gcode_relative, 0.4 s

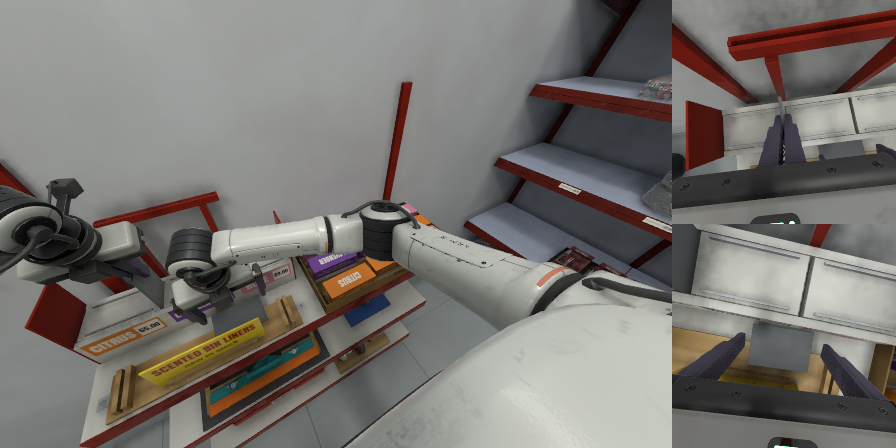R 509 34 63, 26 1 -97, 4 -100 0, 128. L 599 175 178, 45 -1 -90, -1 -100 0, 3. Base. Head -30 41. Camera 143 -42 566, 65 -37 -66, -50 -87 0

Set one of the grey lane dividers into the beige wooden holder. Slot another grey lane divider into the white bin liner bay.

T2 G91 G1 X5.9 Y-0.4 Z-7.8 A0.2 B2.6 C0.0 S0.0
